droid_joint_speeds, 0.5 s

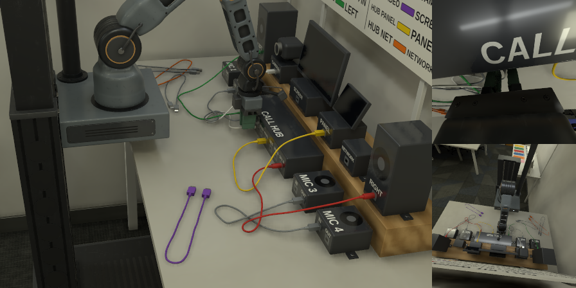R joints -2 42 119 0 19 2, 441 12 39, 1 0 -100, -1 -100 0, 15. Torso joints 541. Base. Camera -79 -1450 889, 24 82 -51, 97 -25 4

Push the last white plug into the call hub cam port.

[0.00, 0.05, -0.16, 0.01, 0.23, -0.01, 0.99, 0.000, 0.000, 0.000, 0.000]
